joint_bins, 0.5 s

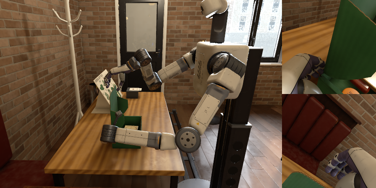R joints 58 0 -52 102 2 -104 52, 589 55 1127, 30 0 -95, 95 0 30, 41, tips 15 19 125, 21 75 125, 4 75 125, -13 75 122, -28 77 109. L joints 32 24 -23 68 83 -74 -12, 566 132 866, -43 -58 -69, -84 54 7, 82, tips 15 1 124, 21 -95 125, 4 -95 125, -13 -96 122, -27 -93 108. Torso joints 760. Base. Camera 418 993 1413, 2 -94 -33, -100 -2 0

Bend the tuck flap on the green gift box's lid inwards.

116 132 121 124 120 142 132 78 128 133 128 128 123 128 128 126 128 128 123 128 129 124 128 128 128 128 127 128 128 128 217 128 128 128 128 128 128 128 128 128 128 128 128 128 128 128 128 128 128 128
